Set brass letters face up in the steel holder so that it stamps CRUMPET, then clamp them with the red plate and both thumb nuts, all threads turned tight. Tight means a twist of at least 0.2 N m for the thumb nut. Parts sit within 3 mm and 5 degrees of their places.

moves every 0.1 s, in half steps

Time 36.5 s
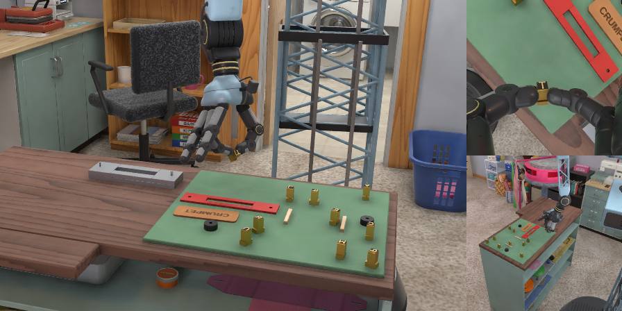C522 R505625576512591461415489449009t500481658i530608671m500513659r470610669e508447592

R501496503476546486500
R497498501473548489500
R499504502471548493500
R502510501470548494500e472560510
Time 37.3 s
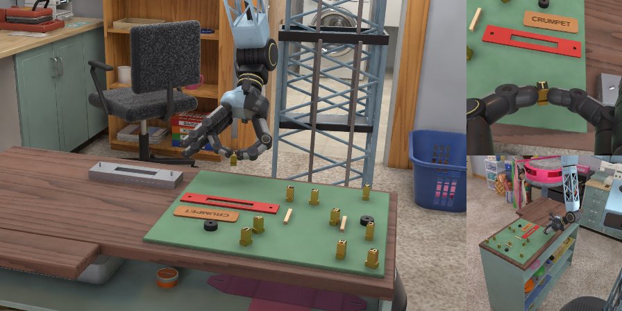C522 R505627576477568430403490522009t500481658i530608671m500513659r470610669e494469599

R506514502473548508500
R507516500473546511500
R504524501482534509500
R503528502491518506500
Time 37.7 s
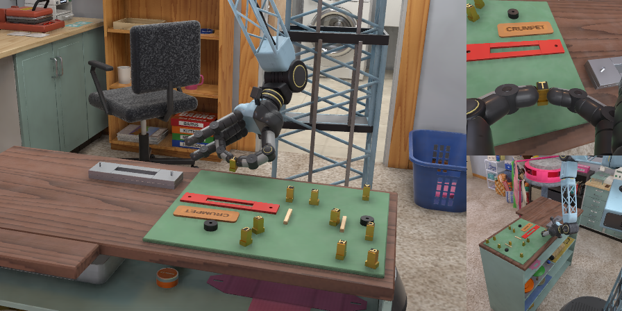C522 R505631576454555431414490550009t500481658i530608671m500513659r470610669e492487602

R502518501495506504500
R503506499
hold
hold
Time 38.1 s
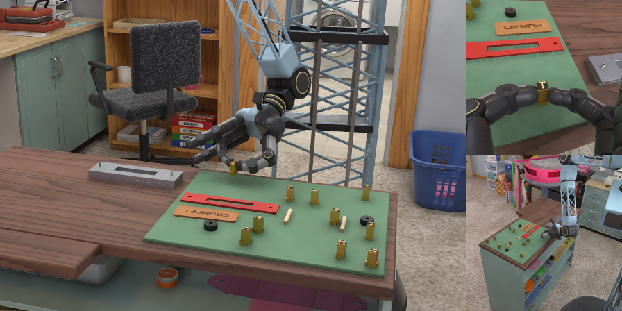C522 R505633576452554430415490551009t500481658i530608671m500513659r470610669e493492602

R500500500500504500500
R500504500500516500500e503510499
R500508500500528500500
R501508498500532500500
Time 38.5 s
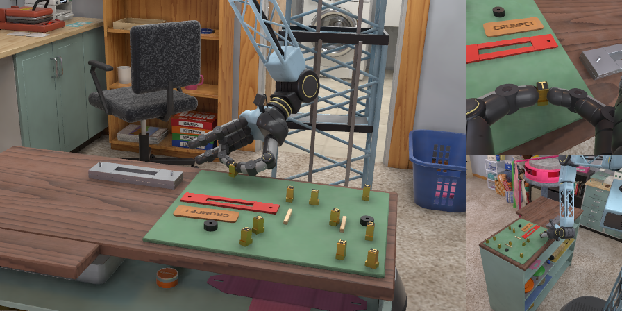C522 R505634576443553438423490563009t500481658i530608671m500513659r470610669e493494602

R500510500500532500500
R502510501500524500500
R502508501500514500500
R502506501500506500500
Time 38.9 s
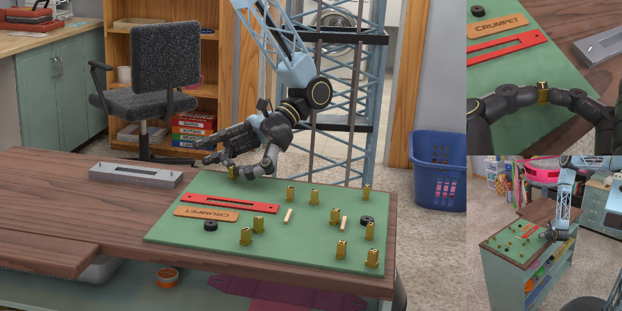C522 R505636577434554447433490574009t500481658i530608671m500513659r470610669e492499603

R500506500500502500500
R501504498
R501504498
hold
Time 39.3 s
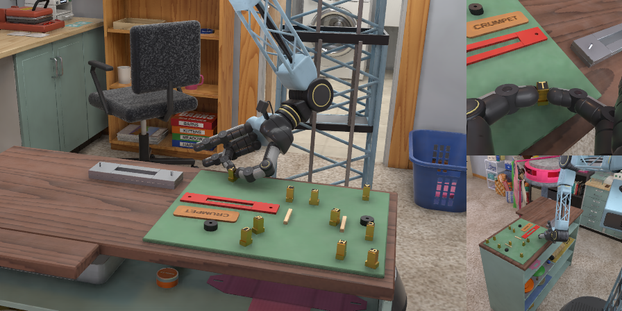C522 R505637577434554448434490574009t500481657i530608671m500513659r470610669e493500604

hold
hold
R500500500t500502499m500497498r500502499
Rt500501500i500501500m500499500r500501500
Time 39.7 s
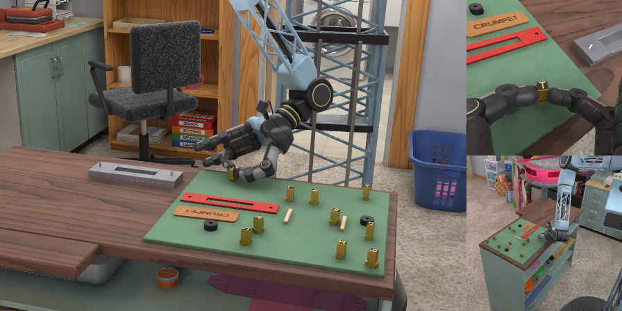C522 R505637577434554448433490574009t500481658i530608671m500514659r470611669e493500604

R500500500t500499500m500501500
Rr500499501
Rt500498500i500500501m500501500
hold
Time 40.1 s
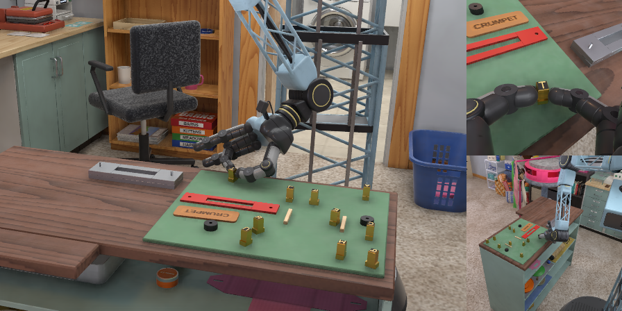C522 R505637577434554448433490574012t500480658i530608670m500515660r470610669e493500604

R502498501t500497500m500503500
R502496501t500494500i500505496m500508500r500505496
R503478502i500511492m500508500r500509493
R505460503501496498500r500510492
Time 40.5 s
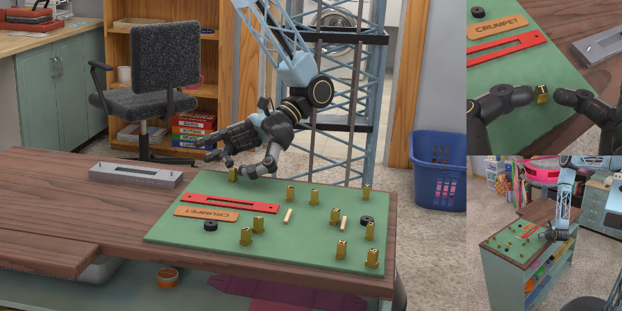C522 R506633577434554447433490574024t500475658i530612667m500522660r470616665e492498603

R502460504511476491500i500508494r500510492
R498472503521456483500i500505495r500507494
R495482504528444480500i500505495
R495486504532440481500i500507494
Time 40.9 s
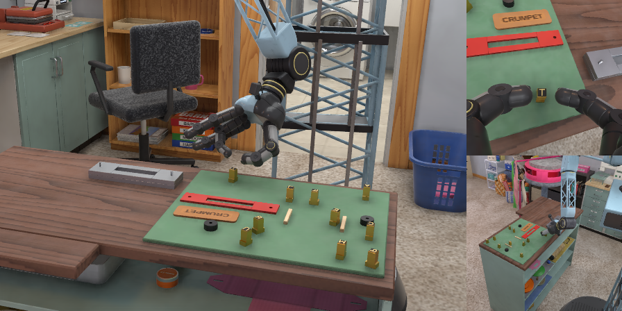C522 R506628577460569439412489546027t500473657i530620661m500524660r470622659e489478603

R495488504537440484500i500506495r500503497
R493488503538440487500
R494488501539438492500
R496486499541436496500r500504496
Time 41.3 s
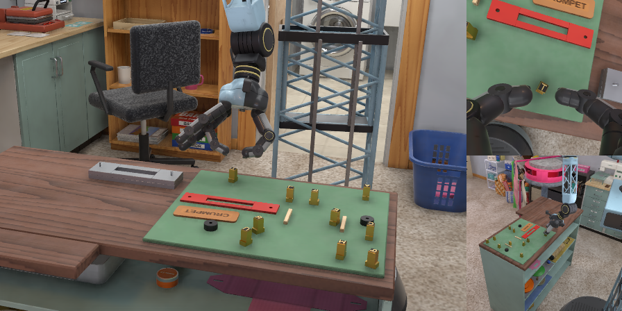C522 R506626578491586450401489500027t500473658i530624657m500524660r470622660e491456603

R497486498543436500500
R497488498543436505500
R496488499541436511500r500503497
R497488498539436514500
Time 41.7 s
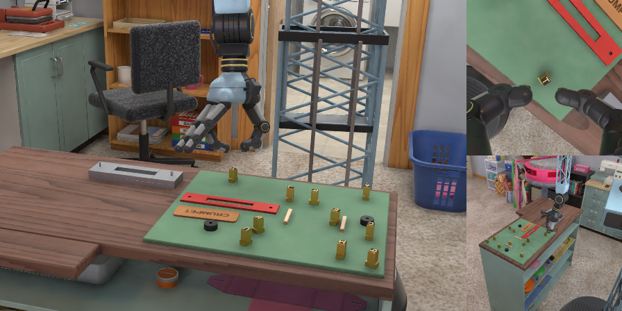C522 R506624578503597476413491451027t500473658i530625657m500524660r470621660e500442599

R499488497535440519500r500503497
R499486497532442521500
R501490498523460516500
Rr500503497
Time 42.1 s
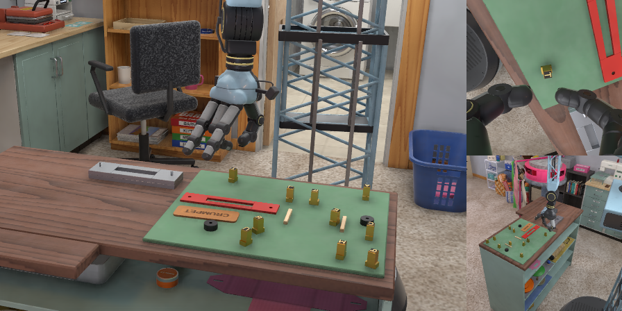C522 R506622578497600495436494423027t500473658i530625657m500524660r470621660e516438589

R497500501503496502500
hold
Rr500503497
Rt500496505m500505504
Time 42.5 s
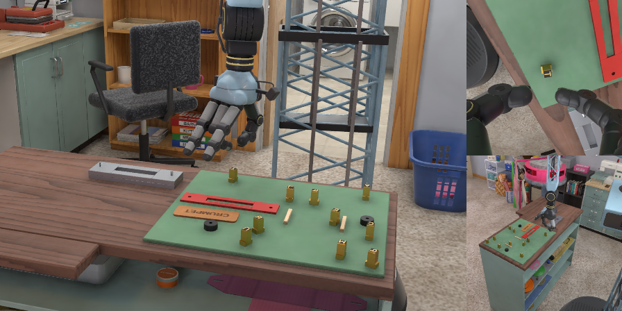C522 R506622578496600495437494423027t500473658i530625657m500524660r470619662e518438589

Rt500480516m500521515r500503497
Rt500456521m500545520r500503497
Rt500443513m500556512r500503497
Rt500454503m500539503r500503497
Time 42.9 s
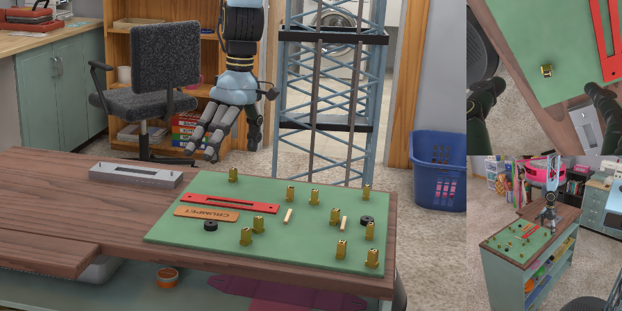C522 R506622578496600495437494423128t500425680i530625657m500576681r470617664e518438588

Rt500477498m500522498
Rt500490497m500509498
Rm500505499r500506495
Rm500501500r500509492
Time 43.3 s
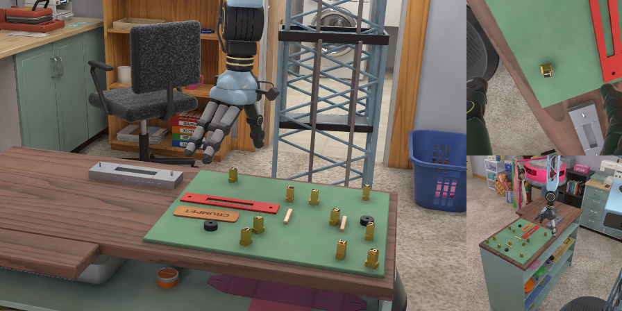C522 R506622578496600495437494423152t500409677i530625657m500590678r470617664e518438588

Rt500502499m500496500
Rt500506500m500492500
Rt500509499m500490499
R500500500t500510499m500490499
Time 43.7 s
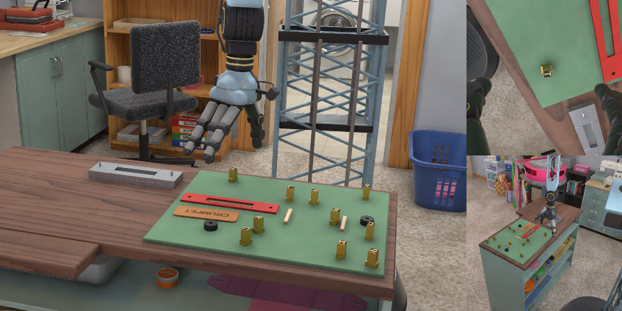C522 R506622578496600495437494423140t500417676i530625657m500580678r470620662e518438588

Rt500509499m500490499
Rt500508500m500490500
Rt500507500m500490500
Rt500507500m500490500
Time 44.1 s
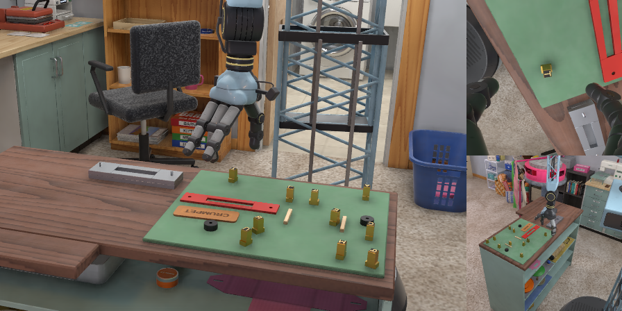C522 R505622578496600495437494423118t500426676i530625657m500567678r470620661e518438588

Rt500507500m500489500
Rt500508500m500489500
Rt500508499m500489500
R500500500t500508499m500489500
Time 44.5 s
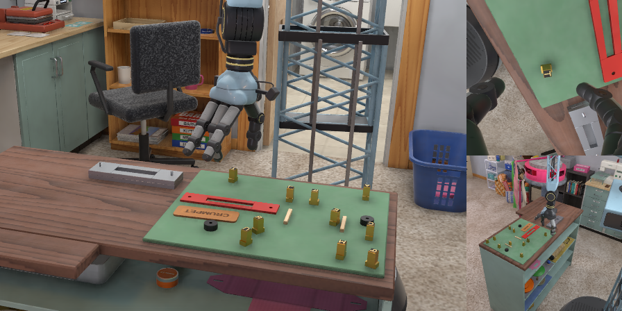C522 R505622578496600495437494423095t500435676i530625657m500554678r470620661e518438588

Rt500509500m500489500
Rt500509500m500488500
Rt500509500m500488500
Rt500509500m500488500
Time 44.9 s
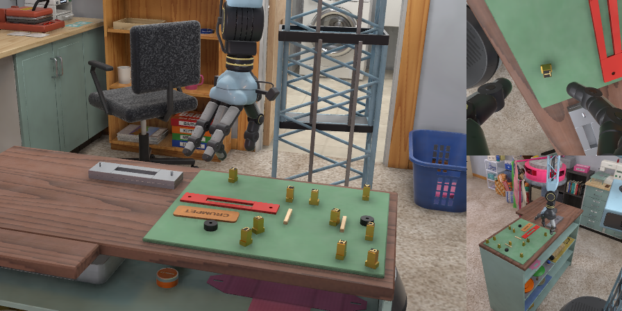C522 R505622578496600495437494423072t500445676i530625657m500540678r470620661e518438588

Rt500509500m500489500
Rt500510500m500489500
Rt500511500m500489500
Rt500512500m500495500
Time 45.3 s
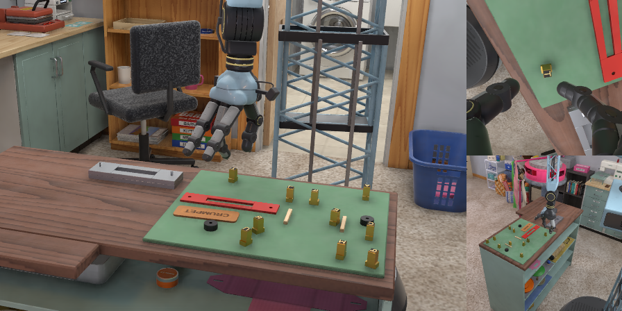C522 R505622578496600495437494423047t500456676i530625657m500526678r470620661e518438588

Rt500512500m500496500
Rt500512500
Rt500512500m500498500
Rt500501500m500497500
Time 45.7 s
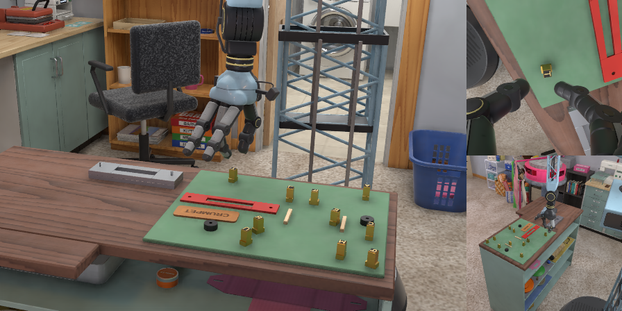C522 R505622578496600495437494423031t500469676i530625657m500524678r470620661e518438588

Rt500503499i500497503m500492498r500503497
Rt500502500i500501500m500500501r500505495
Rt500505500m500502500
Ri500501499m500504501
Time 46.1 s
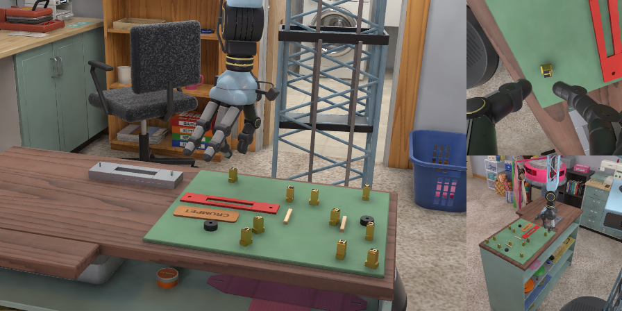C522 R505622578496600495437494423027t500472676i530624657m500522678r470619662e518438588

Rt500501500m500498499r500505495
Rm500501500r500506495
R498502499t500501500r500505496
Rt500502500r500505496
hold
